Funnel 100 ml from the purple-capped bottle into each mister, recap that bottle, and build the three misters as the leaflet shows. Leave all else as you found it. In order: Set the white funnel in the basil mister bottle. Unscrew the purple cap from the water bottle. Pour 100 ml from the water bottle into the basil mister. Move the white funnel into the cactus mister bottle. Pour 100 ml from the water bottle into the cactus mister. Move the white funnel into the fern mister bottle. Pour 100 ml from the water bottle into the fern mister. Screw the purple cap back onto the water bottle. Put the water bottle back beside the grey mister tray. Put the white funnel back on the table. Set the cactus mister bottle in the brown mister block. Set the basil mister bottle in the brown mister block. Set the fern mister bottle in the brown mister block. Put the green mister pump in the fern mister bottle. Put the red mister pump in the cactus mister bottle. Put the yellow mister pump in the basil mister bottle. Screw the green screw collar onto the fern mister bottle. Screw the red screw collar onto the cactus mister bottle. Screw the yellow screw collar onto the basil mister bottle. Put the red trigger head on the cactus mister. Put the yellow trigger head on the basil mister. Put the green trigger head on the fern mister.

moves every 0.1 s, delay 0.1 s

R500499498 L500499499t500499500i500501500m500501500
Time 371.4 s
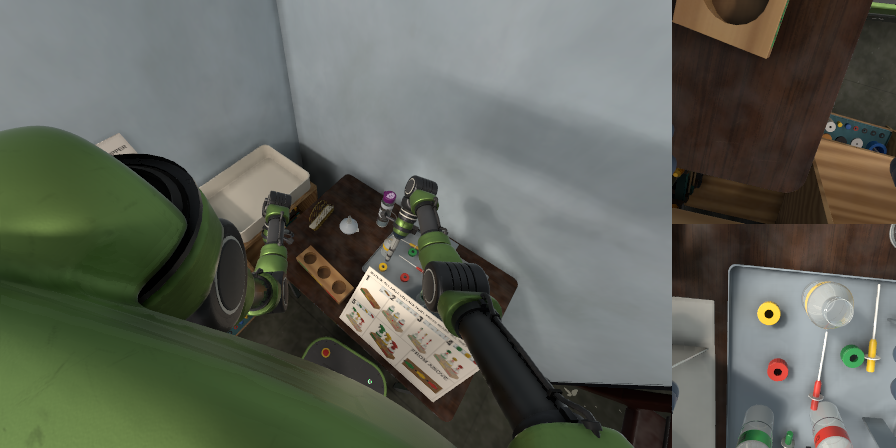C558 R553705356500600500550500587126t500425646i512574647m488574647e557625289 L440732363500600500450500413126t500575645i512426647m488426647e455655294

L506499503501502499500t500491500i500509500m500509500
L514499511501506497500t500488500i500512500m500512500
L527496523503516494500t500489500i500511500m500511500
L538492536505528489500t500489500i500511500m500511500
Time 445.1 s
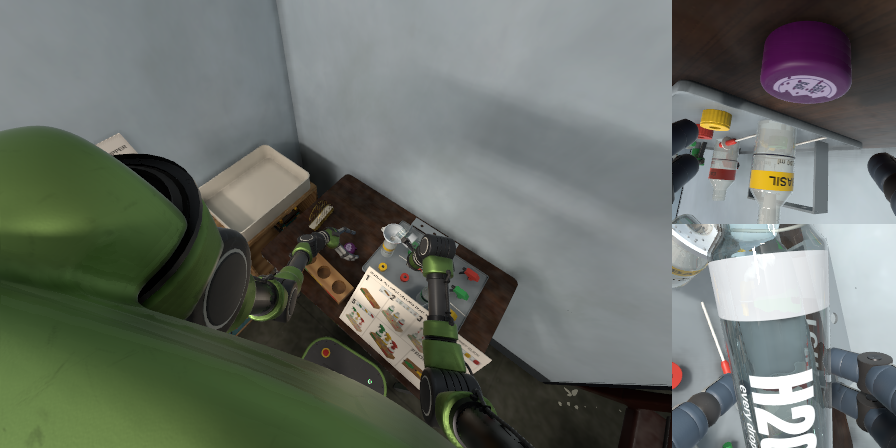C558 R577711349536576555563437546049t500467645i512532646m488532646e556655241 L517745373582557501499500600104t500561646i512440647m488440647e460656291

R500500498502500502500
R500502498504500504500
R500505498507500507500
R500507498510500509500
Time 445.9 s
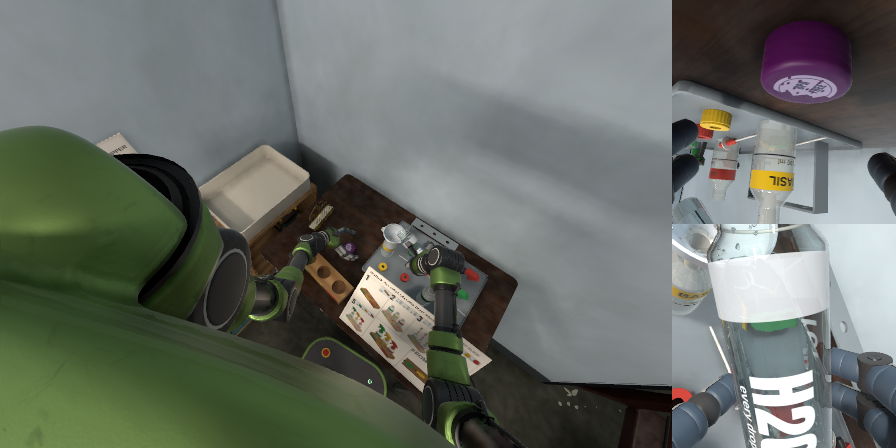C558 R576714349525572565572441537049t500467645i512532646m488532646e556656236 L516745373582557501499500600104t500561646i512440647m488440647e460656291

R499505500
R499502500505500504500
hold
R500499498
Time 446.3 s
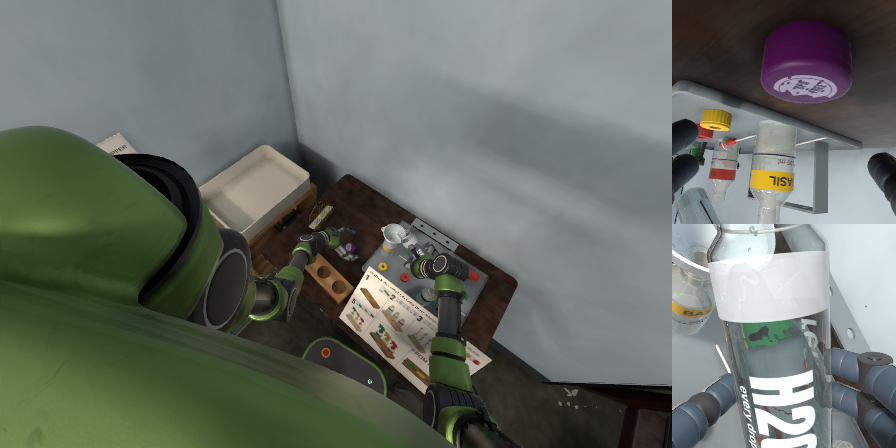C558 R576716350520568571576444532049t500467645i512532646m488532646e556656233 L516745373582557501499500600104t500561646i512440647m488440647e460656291

hold
hold
hold
R505497493501500499500 L505493500502503501500
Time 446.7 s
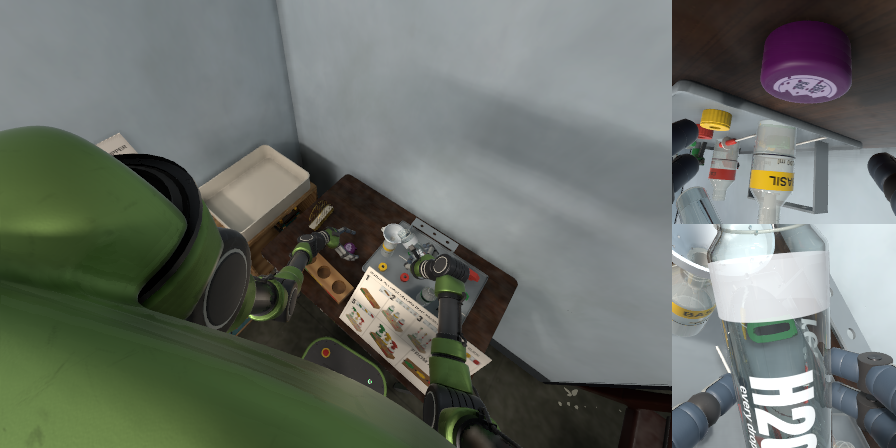C558 R576716350520567571577444532049t500467645i512532646m488532646e556656233 L516745373582557501499500600104t500561646i512440647m488440647e460656291

R512494487502500497500 L512484502504506501500
R524491476505499496500 L523466508509516503500
R534487467507499494500 L532449512515525505500
R541485460509499493500 L540439513519535509500
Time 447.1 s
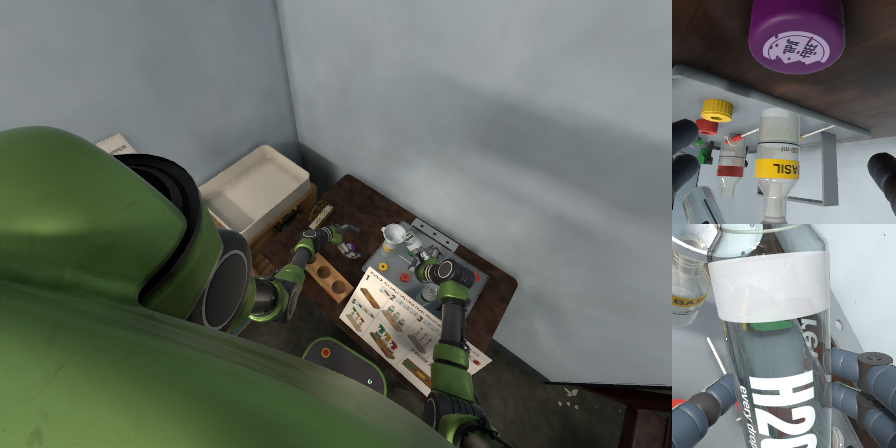C558 R581715345521565573575441530049t500467645i512532646m488532646e556657229 L521739374581559496509495599104t500561646i512440647m488440647e460656290

R545484457509499492500 L544437509521540512500
R546484456509499492500 L546441502522542516500
R546484456509499493500 L546447496522542520500
R546484456509499493500 L547452490522540524500
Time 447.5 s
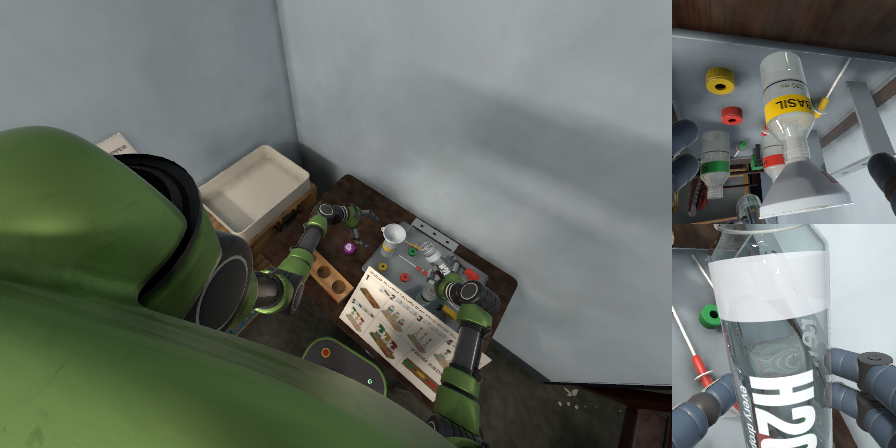C558 R595710333524555580570433525049t500467645i512532646m488532646e553658219 L534721377566572480550478583104t500561646i512440647m488440647e463654296

R546484456509499493500 L547455487522538527500
R545484456509499492500 L545457485523534530500
R544485458509499492500 L541460486524531531500
R537487464508500493500 L534470489524525529500
